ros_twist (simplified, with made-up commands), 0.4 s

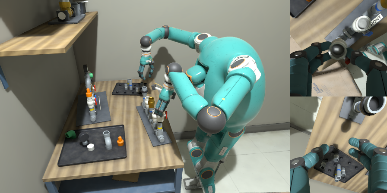R 397 -248 204, 0 0 -100, 87 50 1, 38, tips 0 -28 145, 12 27 147, -12 27 146. L 368 160 183, 21 -8 -97, -59 -80 -6, 23, tips 0 20 144, 12 -21 146, -12 -19 146. Base. Camera 522 987 745, -8 -87 -49, -99 10 -3

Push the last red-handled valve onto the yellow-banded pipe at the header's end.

right_twist: {linear: {x: 0.000, y: 0.000, z: 0.000}, angular: {x: 0.00, y: 0.00, z: 0.00}}
right_gripper: {position: 0.037}
right_thumb: {thumb_x: 0.000, thumb_y: 0.000, thumb_z: 0.000}
right_index: {index_x: 0.000, index_y: 0.000, index_z: 0.000}
right_middle: {middle_x: 0.000, middle_y: 0.000, middle_z: 0.000}
left_twist: {linear: {x: 0.003, y: 0.001, z: -0.037}, angular: {x: 0.00, y: 0.02, z: -0.01}}
left_gripper: {position: 0.008}
left_thumb: {thumb_x: 0.000, thumb_y: 0.000, thumb_z: 0.000}
left_index: {index_x: 0.000, index_y: 0.000, index_z: 0.000}
left_middle: {middle_x: 0.000, middle_y: 0.000, middle_z: 0.000}
cmd_vel: {linear: {x: 0.000, y: 0.000}, angular: {z: 0.000}}
